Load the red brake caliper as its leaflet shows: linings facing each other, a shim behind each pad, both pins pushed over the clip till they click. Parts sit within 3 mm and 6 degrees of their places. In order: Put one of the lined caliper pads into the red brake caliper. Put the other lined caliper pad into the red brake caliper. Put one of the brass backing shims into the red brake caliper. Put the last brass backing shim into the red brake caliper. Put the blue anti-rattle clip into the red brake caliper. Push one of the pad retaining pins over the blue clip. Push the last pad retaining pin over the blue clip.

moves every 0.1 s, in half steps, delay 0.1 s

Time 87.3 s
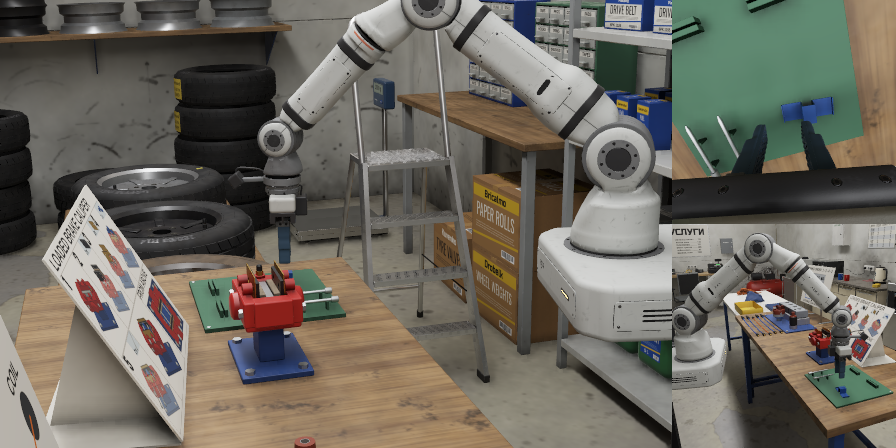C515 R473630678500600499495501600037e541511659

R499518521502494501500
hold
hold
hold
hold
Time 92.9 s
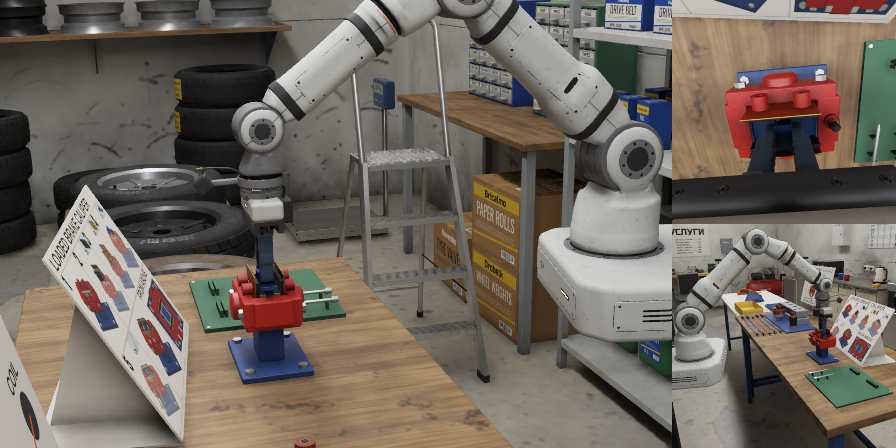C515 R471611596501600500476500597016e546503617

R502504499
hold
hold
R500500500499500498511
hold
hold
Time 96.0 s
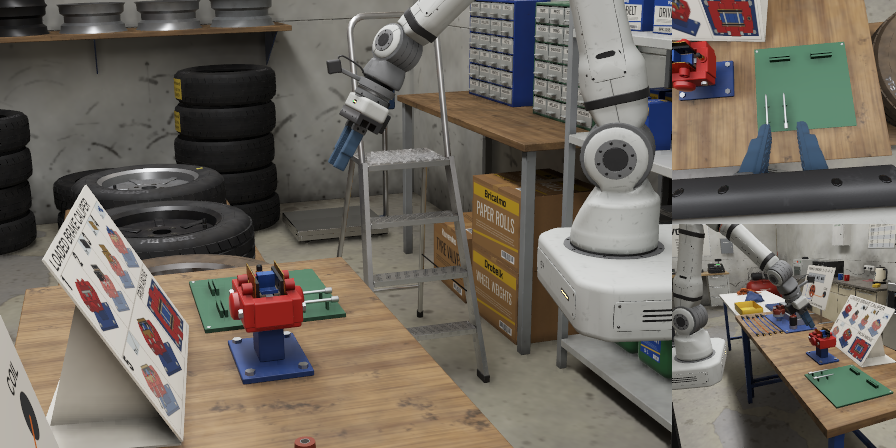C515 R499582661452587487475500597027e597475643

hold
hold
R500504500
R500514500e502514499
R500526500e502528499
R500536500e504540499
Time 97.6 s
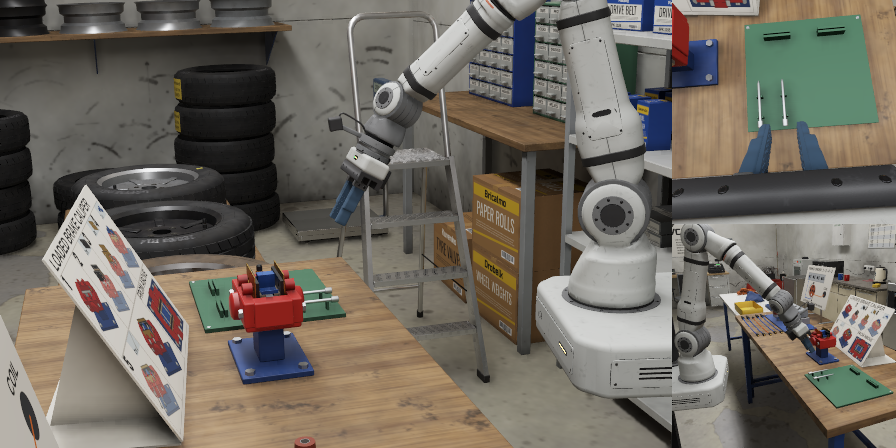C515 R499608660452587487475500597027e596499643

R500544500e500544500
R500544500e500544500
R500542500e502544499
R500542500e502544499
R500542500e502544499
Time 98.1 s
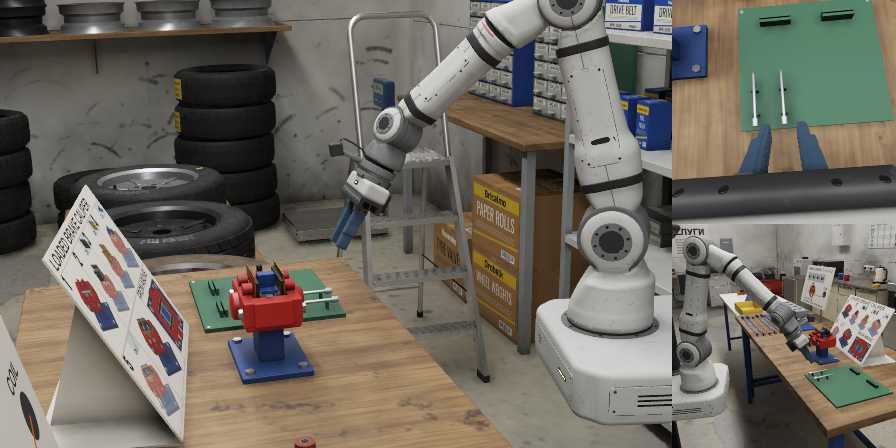C515 R499619660452587487475500597027e596510643

R500544500e500544500
R500544500e500544500
R502544499e500544500
R500540500e504542499
R500530500e508542498
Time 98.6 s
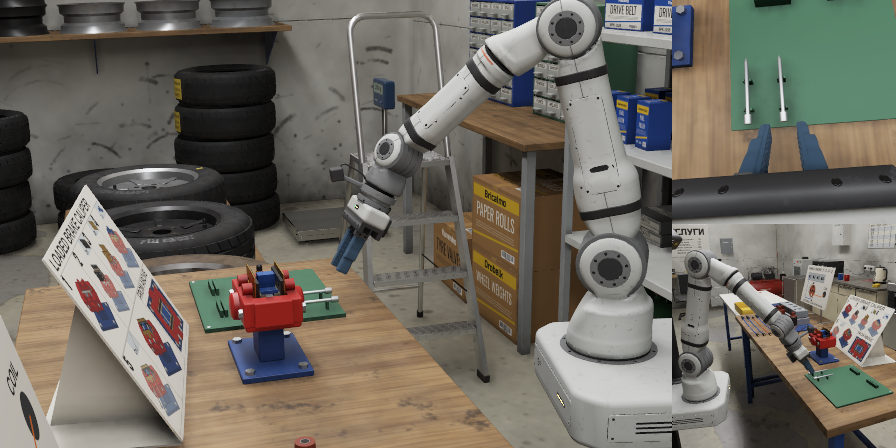C515 R499630660452587487475500597027e596521643

R500520500e508530498
hold
hold
hold
hold
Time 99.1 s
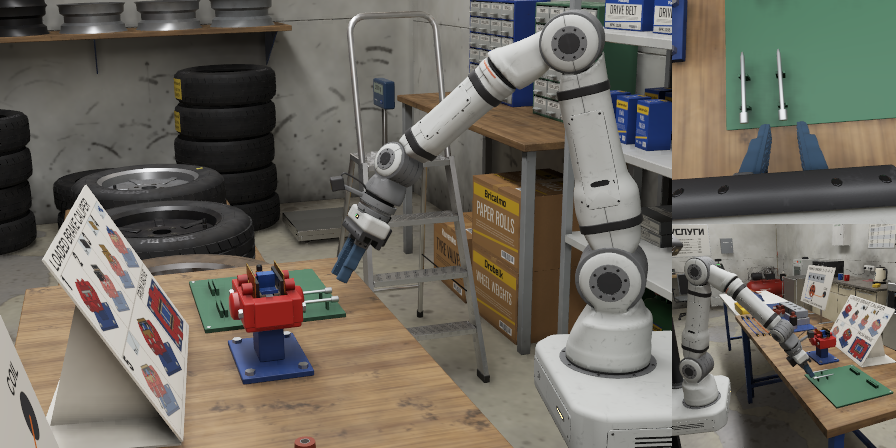C515 R499634660452587487475500597027e597527643

hold
R496514499501500502500
R491526496
R486534495
R486530495
R491518498
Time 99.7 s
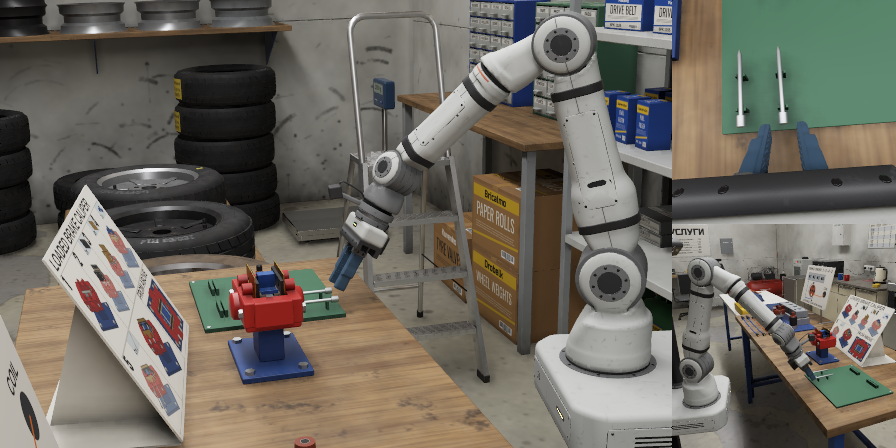C515 R497638660451587487475500597027e593528644

hold
R500500500
hold
R500502500500500500473
R500500500
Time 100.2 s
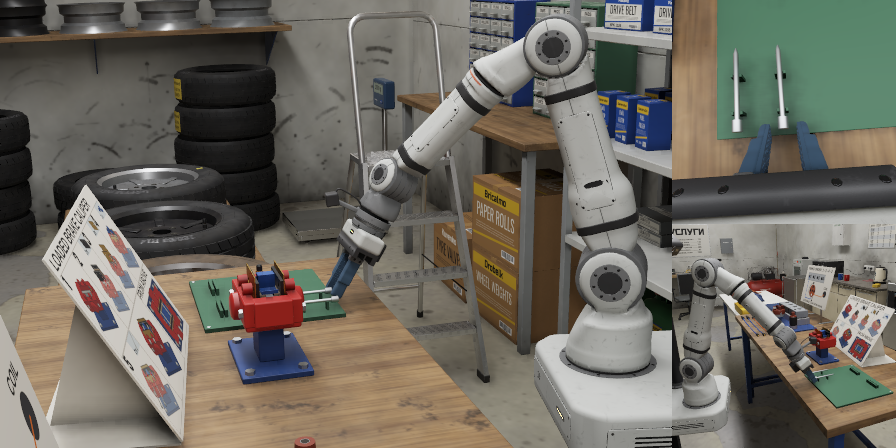C515 R496641659451586487475500597027e591529644

hold
hold
hold
hold
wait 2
R500480500
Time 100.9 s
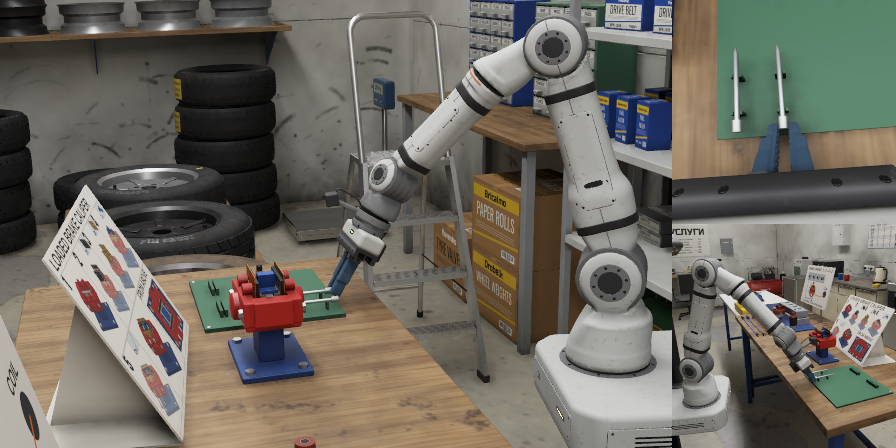C515 R496641659451586488475500597010e591529644

R501458496
R506430482
R512414466
R520414443
R526428425498500501500
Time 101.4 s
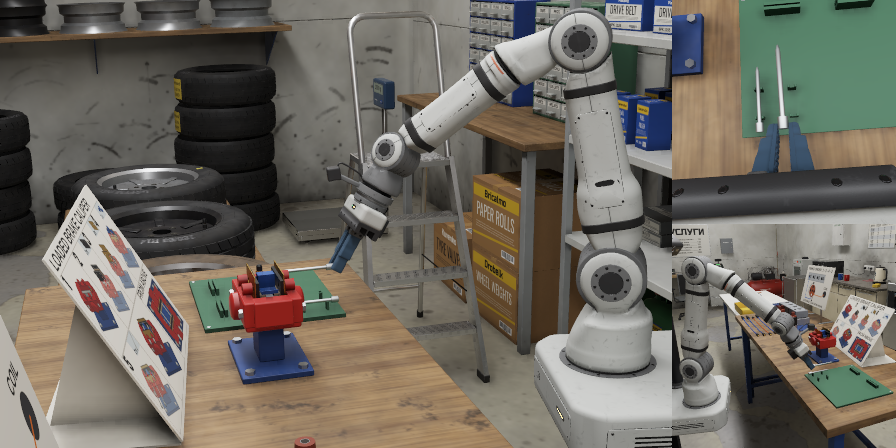C515 R498626655451587488475499597010e600527641

R528444410
R531456403
R529466397
R528472394
R528482392
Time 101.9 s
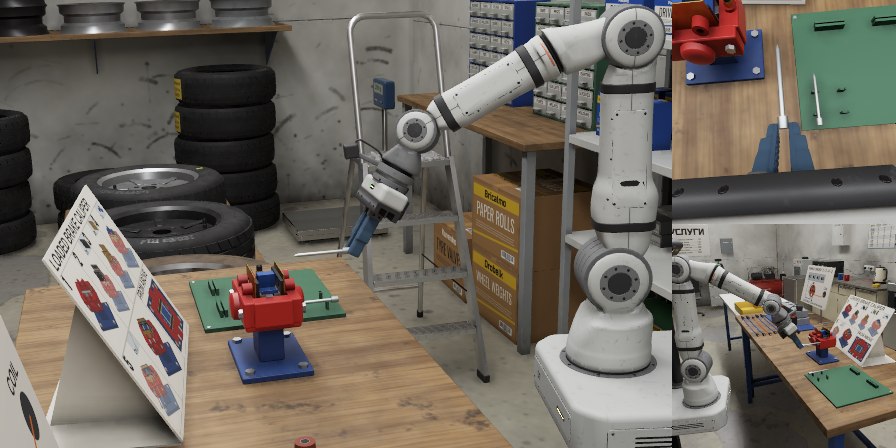C515 R505613631451586488475499597010e618525635

R525488390498500499500
R517498390
R508504395
R495512419
R485514448498498499500
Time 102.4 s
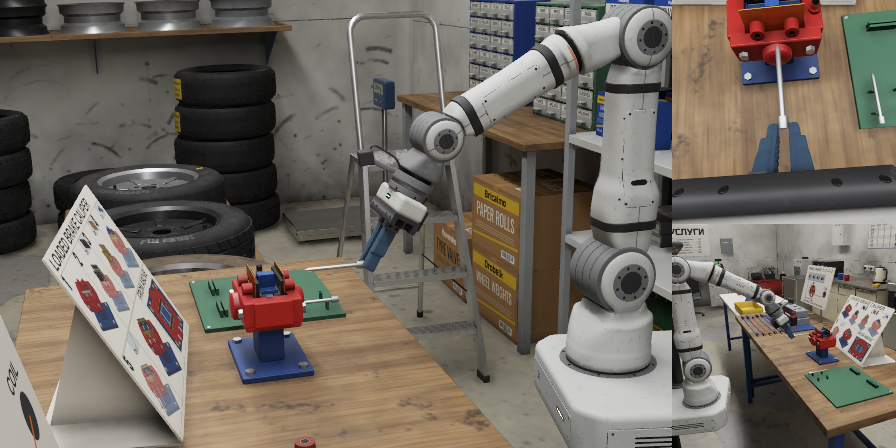C515 R510612604451587489476499597010e621525637

R485510475
R494504491
hold
hold
hold
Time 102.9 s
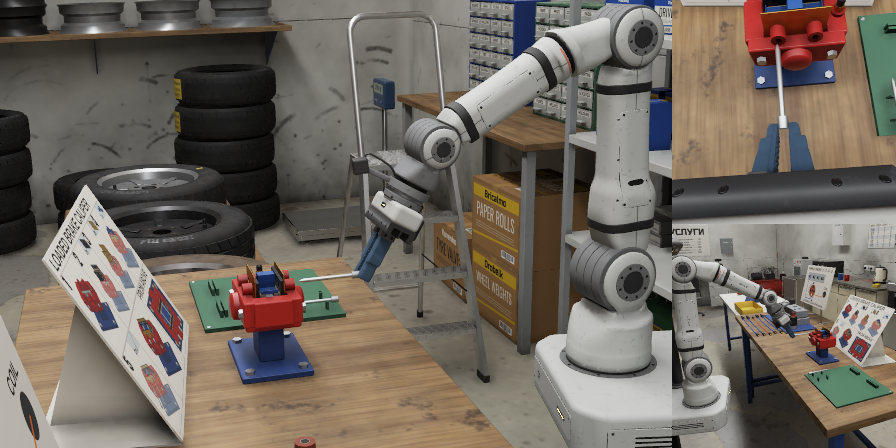C515 R508613600452587487475500597010e616525636

hold
R494504500
R487508499
R479508497
R474504494
R467500492
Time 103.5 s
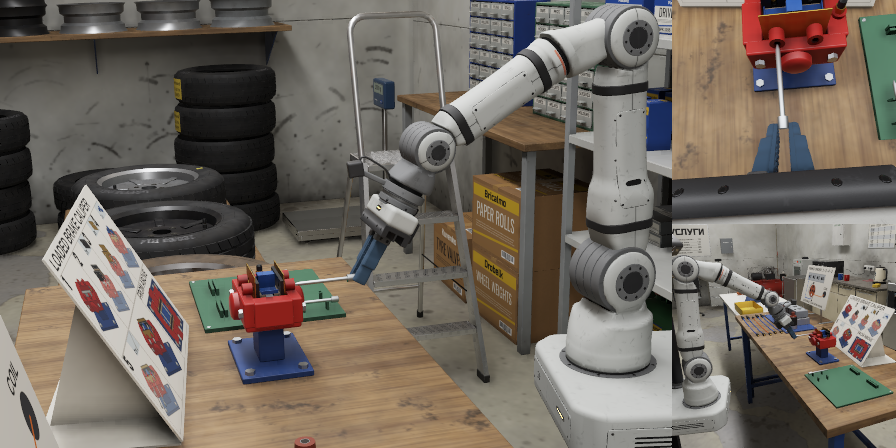C515 R506615599452587487475500597010e613525635

R462500489
R458500490
R458500490
R458500490501500502500
R454500489
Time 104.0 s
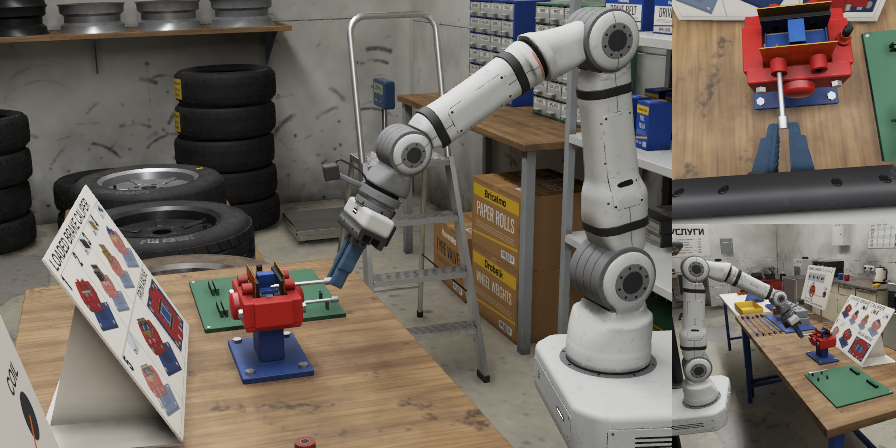C515 R496615597453587488475500597010e604526632

R447498487
R449500488
R458500490
R467500492
R478500495
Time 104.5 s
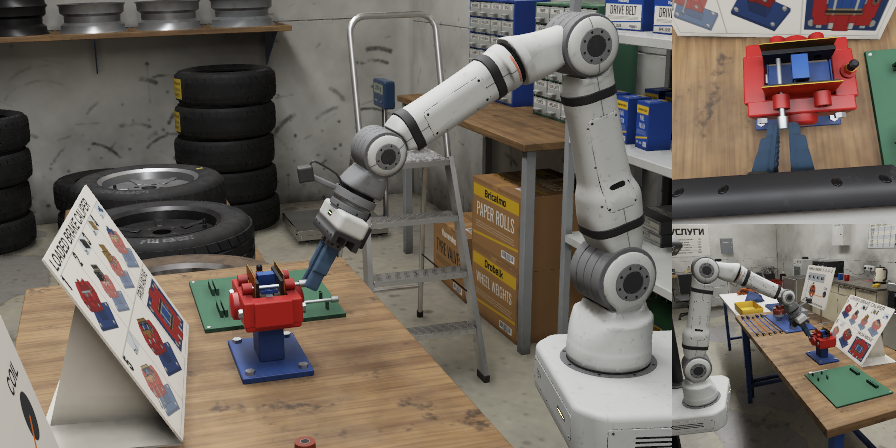C515 R487615594453587488475500597010e595528629

hold
R487500497
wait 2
R494500500
R501500502
R502500501
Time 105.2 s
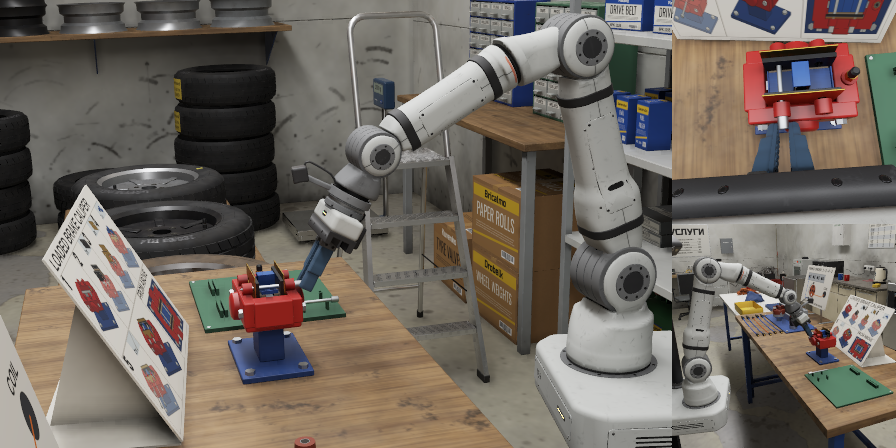C515 R486615594453587488475500597010e594528628

hold
hold
R502500501500502500511
hold
hold
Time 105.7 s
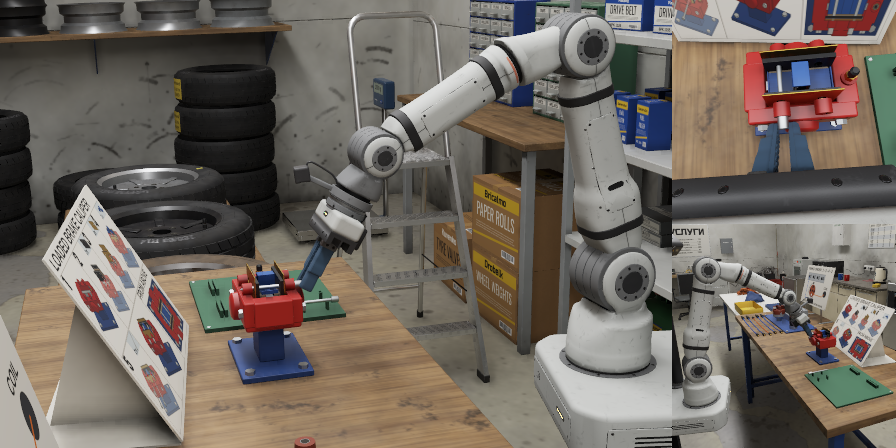C515 R486615594451587488476500597010e595528629

hold
hold
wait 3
R509482504
R519470511500500500507
R531476541
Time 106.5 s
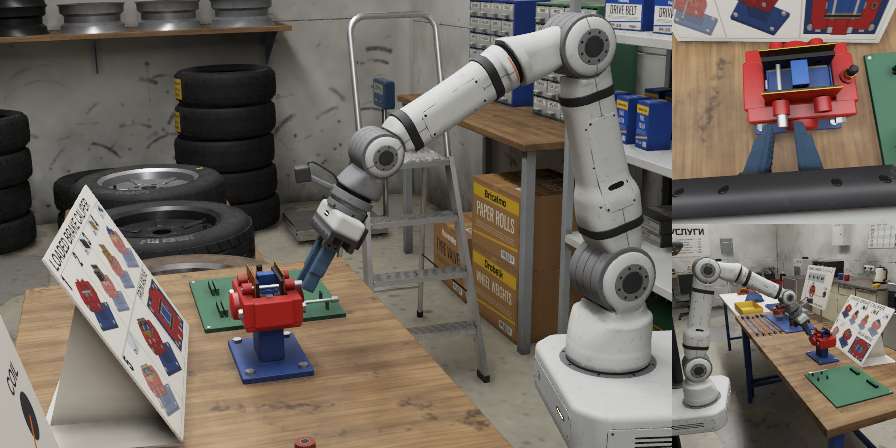C515 R486614594452587488476500597021e596528629

R536500573
R535520594
R532530601
R529538602502498499500
R526544601
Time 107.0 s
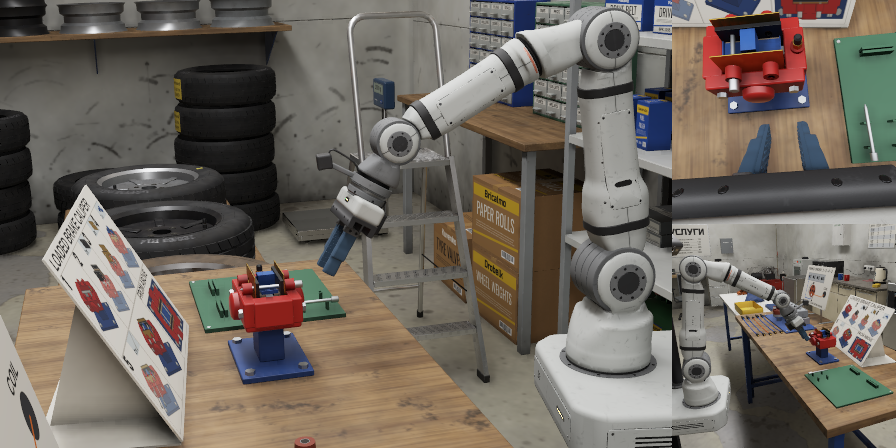C515 R495614613451586487475500597028e607526634

R524548599
R524550599
R521552598
R517552591
R510546570
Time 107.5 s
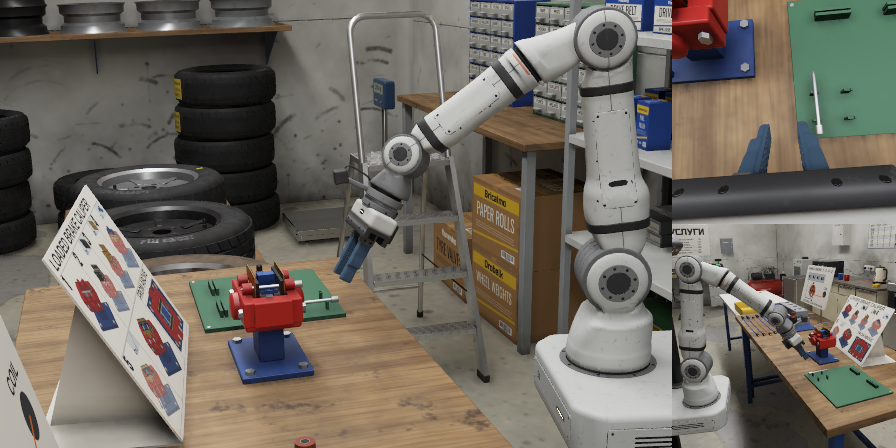C515 R501626638452586487474501597028e607526637

R503538545
R501522520
hold
hold
R500498500
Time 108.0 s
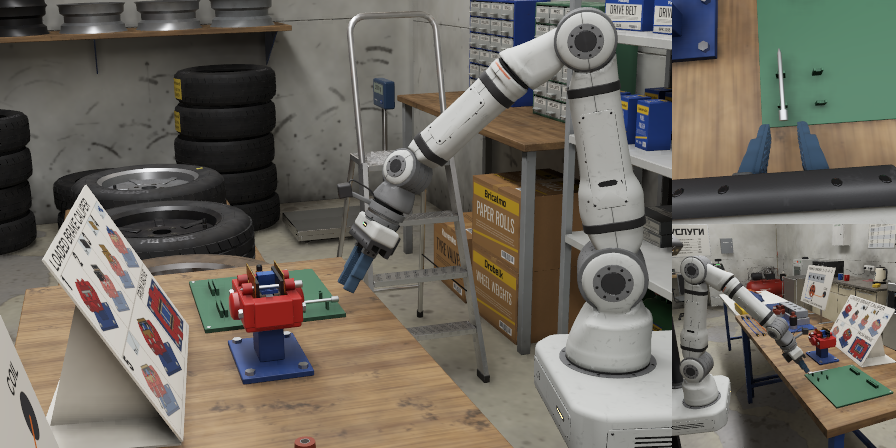C515 R502634648452587487474500597028e601526639

hold
hold
R496512499
R489526499502502499500
R485532498
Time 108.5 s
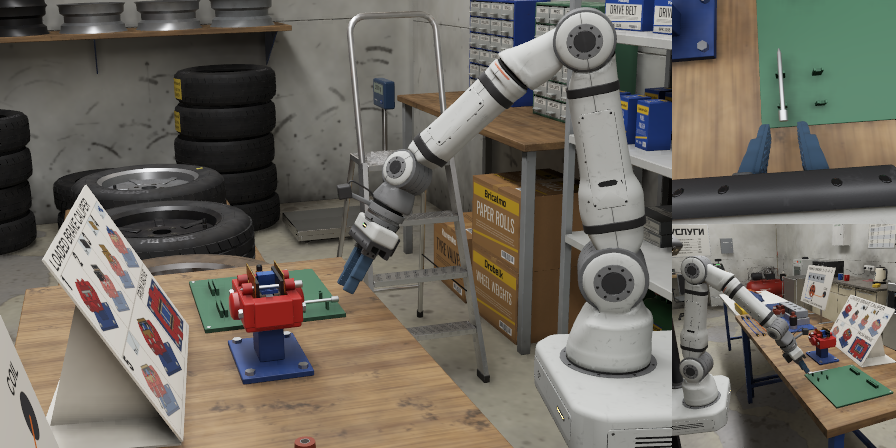C515 R501636648452587487474500597028e601527639

R486528495
R491516498
hold
hold
hold
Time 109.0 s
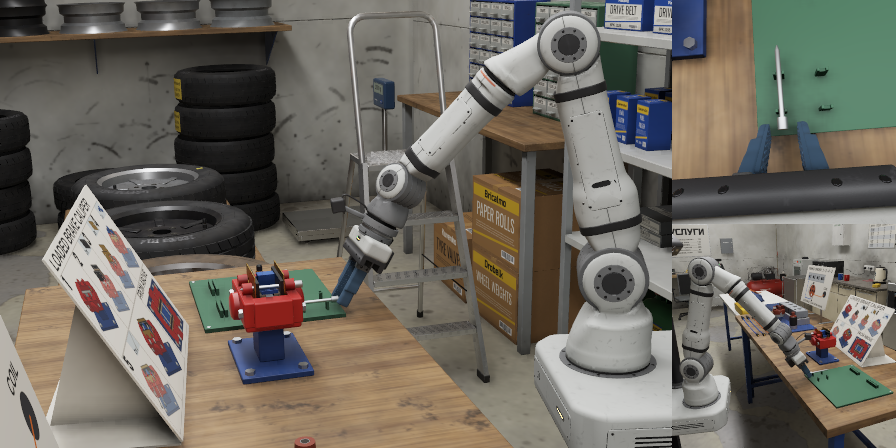C515 R499640648452587488475499597028e595528640

hold
R500500500500500500472
hold
hold
hold
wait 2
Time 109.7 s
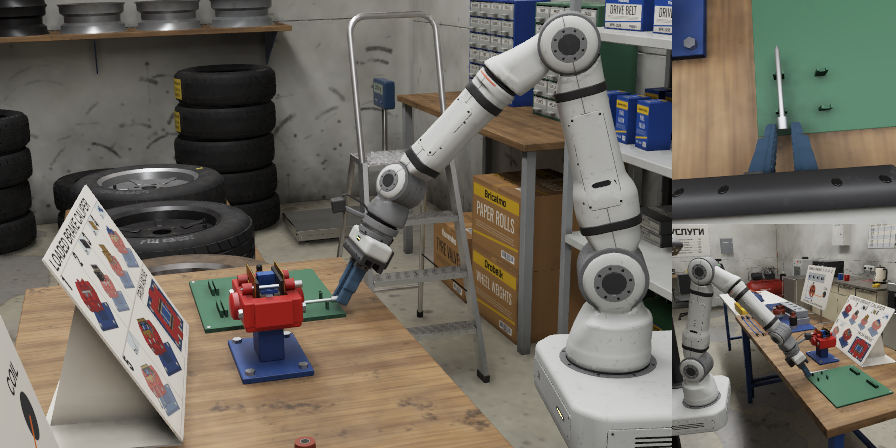C515 R499640648452587488475499597011e595528640

hold
hold
R500480500
R500458494
R508432473
R512420451498500501500
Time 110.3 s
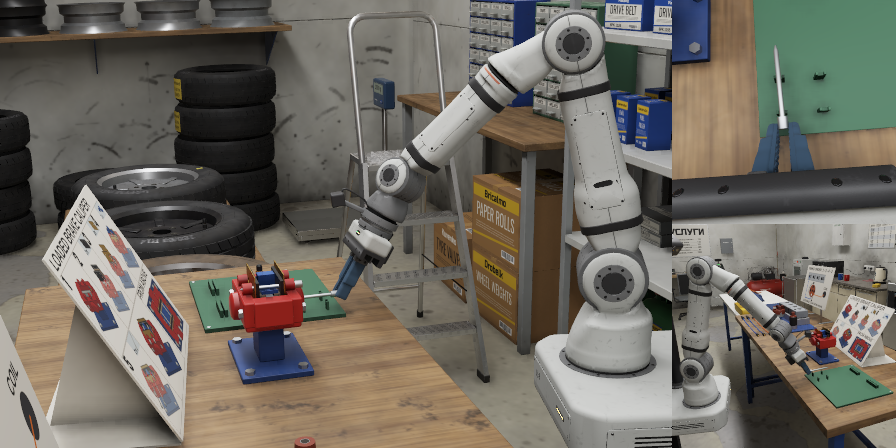C515 R499636647452587488475499597010e598527640

R518416433
R519422423
R519430413
R519440406
R516458401
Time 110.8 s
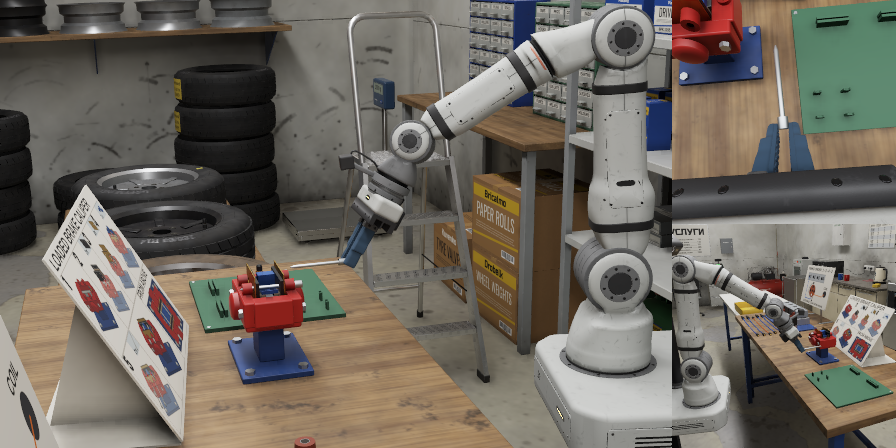C515 R503617631452587489476499597010e615525636

R512476402498500499500
R502504427
R496524460
R494524485
hold
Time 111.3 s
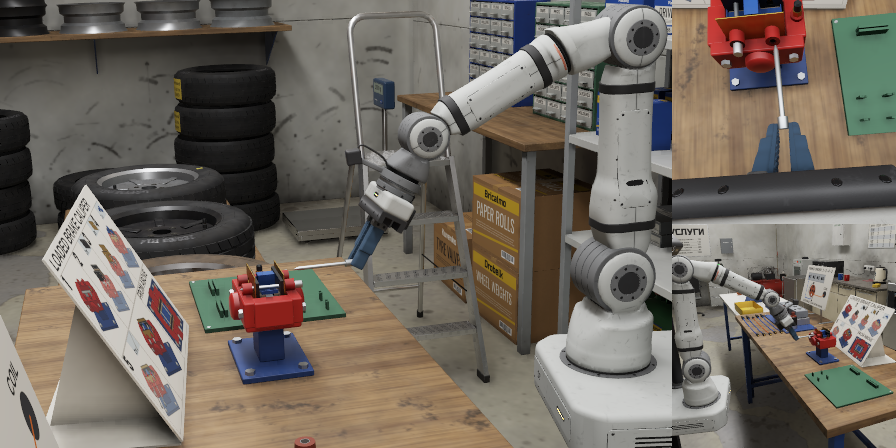C515 R505613611452587489476500597010e617525636

hold
R500500500
hold
hold
R493500498500502500500
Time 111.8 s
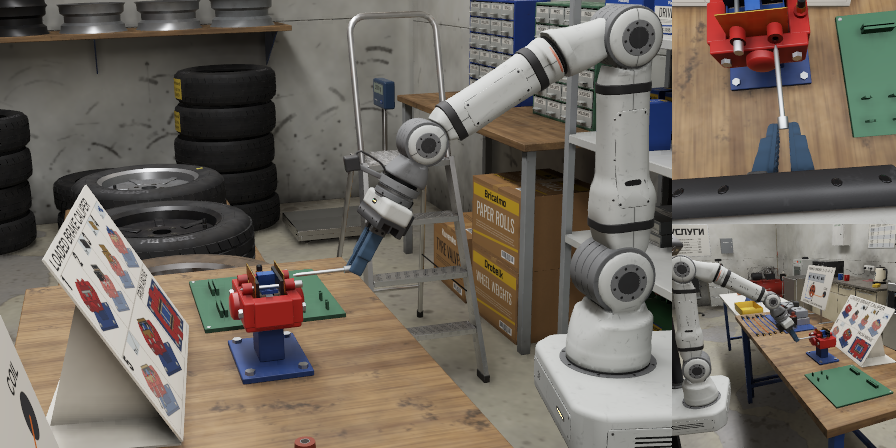C515 R505614611452587488476500597010e616525635

R486500493500504500500
R477500491
R471500493
R465500493
R463500491
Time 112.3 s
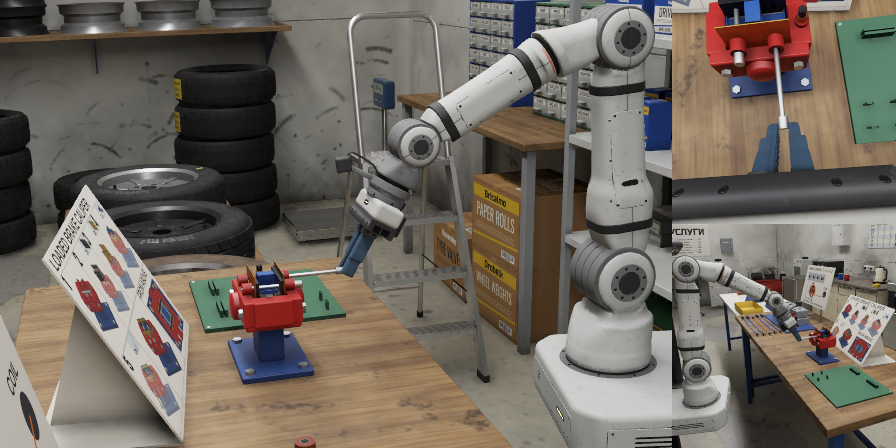C515 R501614609452587489478500597010e611525634

R460500490
R458500490
R458500490
R456498489
R449500488
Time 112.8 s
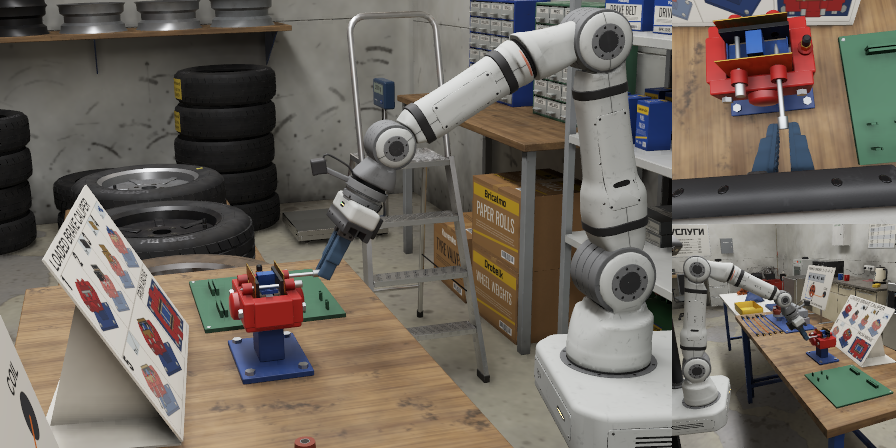C515 R492614607453588489477500597010e602526632

R451500488
R458500490
R467500492
R478500495
hold
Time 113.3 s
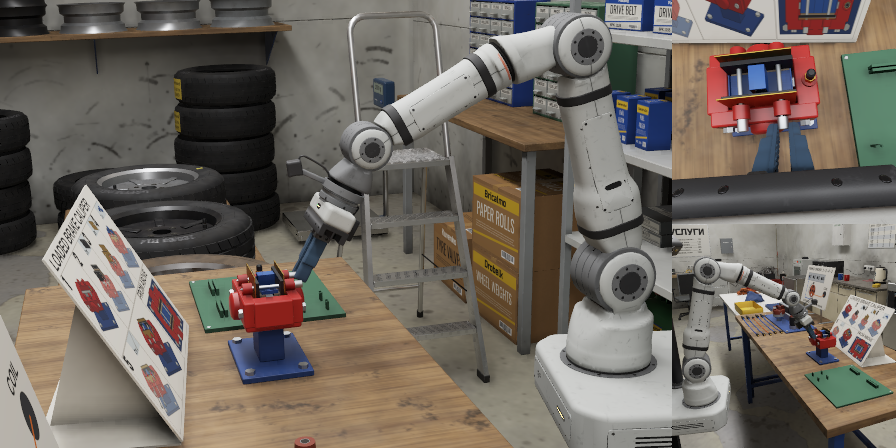C515 R483614604453588489477500597010e594528630

hold
R494500500
R501500502
R502500501
hold
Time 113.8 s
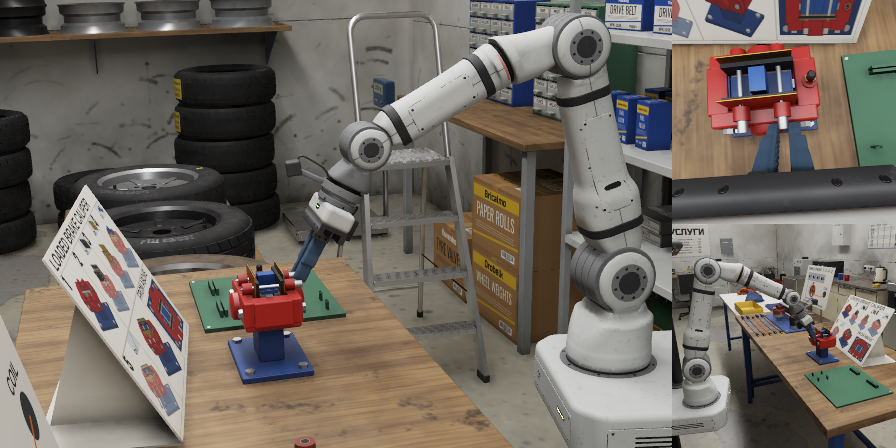C515 R483614604453587489477500597010e594528631

hold
R502500501499500498511
hold
hold
hold
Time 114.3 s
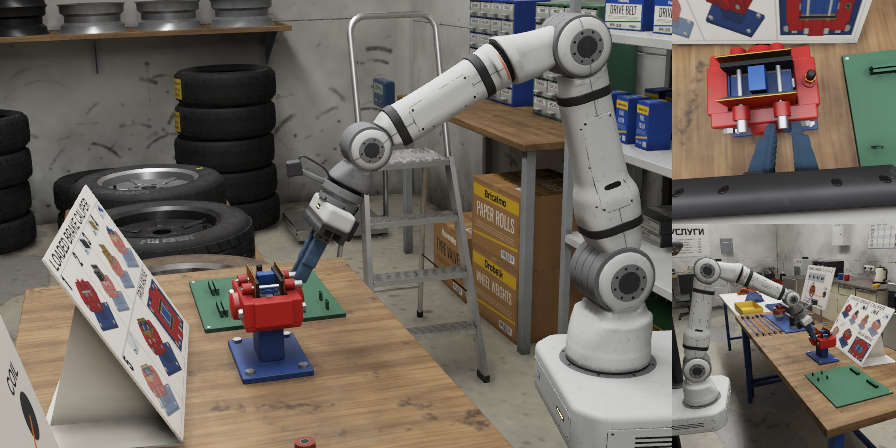C515 R483615605453587488477501597020e594528631

hold
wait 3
R509484502
R517466504500500500540
R526444506501500502540
R526432506500500500540
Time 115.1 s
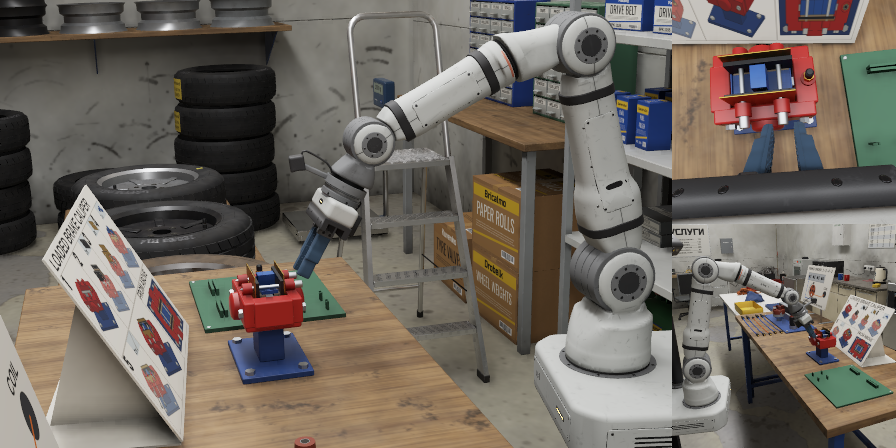C515 R485611605453587489477500597025e597527631

R520424505500500500540
R513426503500500500540
R507436502500500500540
R504450501500500500540
R502472501500500500540
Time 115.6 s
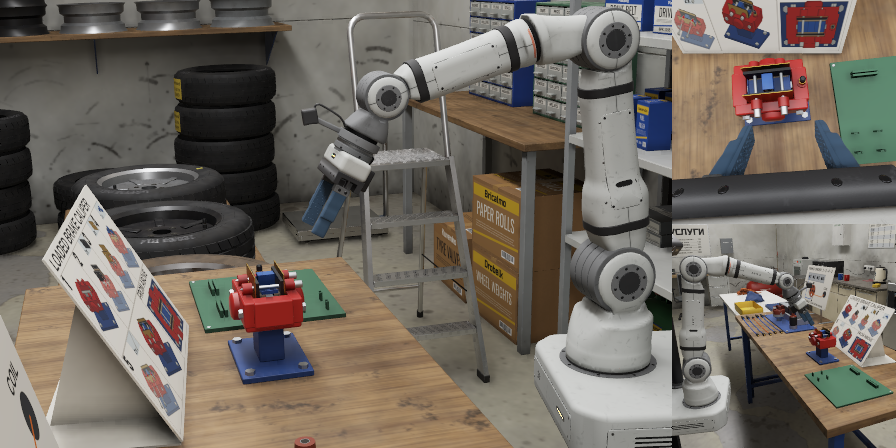C515 R490593606452587489477500597070e606526633

hold
hold
hold
hold
hold
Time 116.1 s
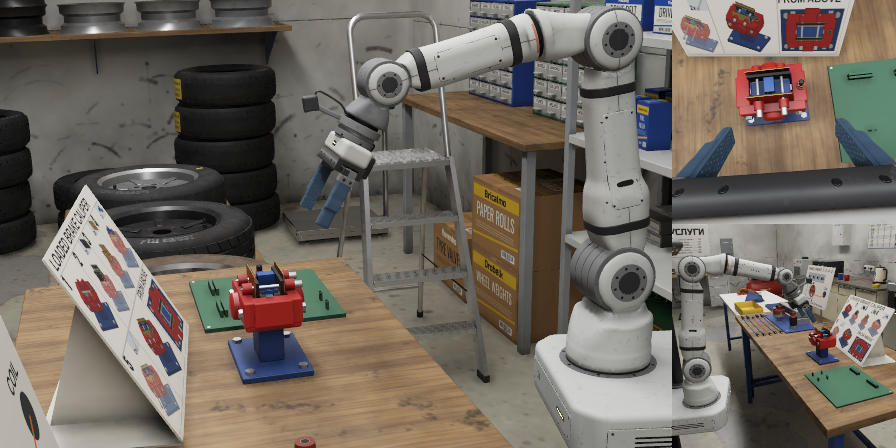C515 R490590606452587489477500597110e607526634

hold
hold
hold
hold
hold
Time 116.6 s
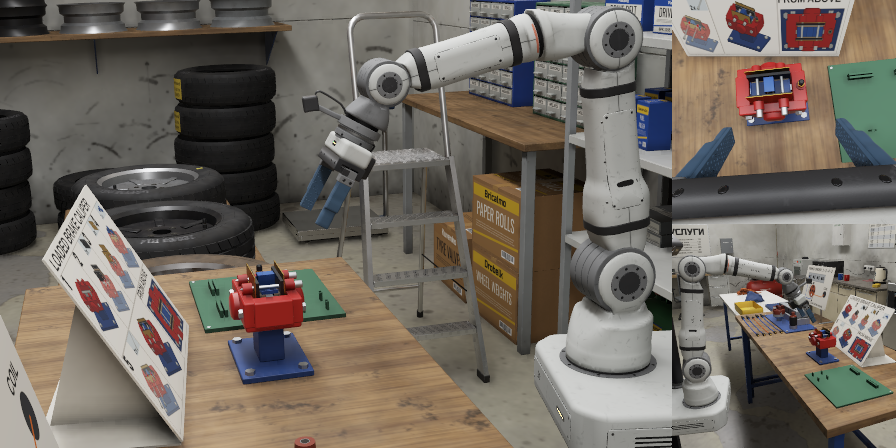C515 R490590606452587489477500597110e607526634

hold
hold
hold
hold
hold
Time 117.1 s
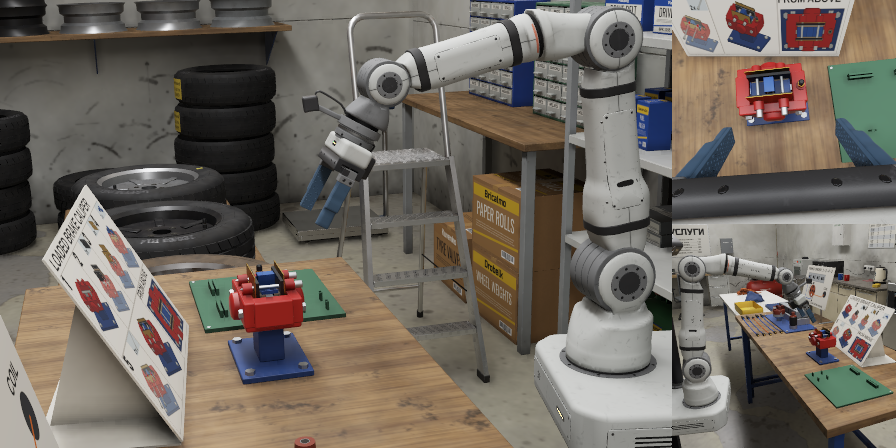C515 R490590606452587489477500597110e607526634

done
